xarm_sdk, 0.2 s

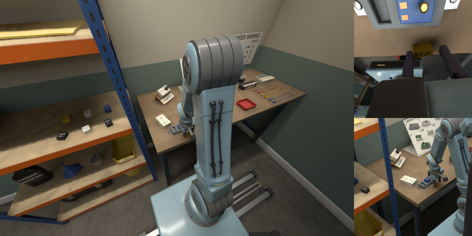R 374 -66 33, -1 0 -100, 16 -99 0, 49. Camera 14 151 595, 64 -29 -71, -42 -91 0
arm.set_servo_cartesian([374.0, -65.5, 33.1, -179.7, 0.5, 9.4])
arm.set_gripper_position(583)

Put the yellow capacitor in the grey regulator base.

arm.set_servo_cartesian([374.5, -66.7, 28.7, -179.8, 0.4, 9.4])
arm.set_gripper_position(297)
